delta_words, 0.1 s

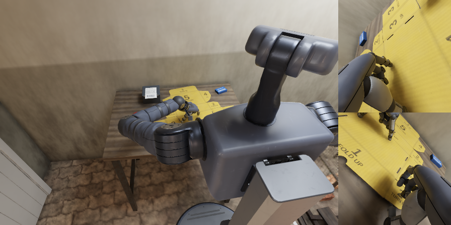R 308 850 734, -4 100 6, -43 -7 90, 28, tips 16 17 107, 16 77 107, 6 44 74, -10 40 66, -22 39 60. L 101 860 856, -10 97 20, -87 1 -48, 73, tips 15 14 122, 15 -105 124, 6 -44 74, -10 -40 66, -22 -39 60. Base. Camera 873, -3 69 73, 100 4 0

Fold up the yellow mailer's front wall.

R left 53 near 6 ccw 1 close 1t500500499i500500500m500500499r500500500l500500500 L left 3 down 25 near 6 tipnear 1 close 16t514480505i505514503m500500501r500500500l500500500 B500500500
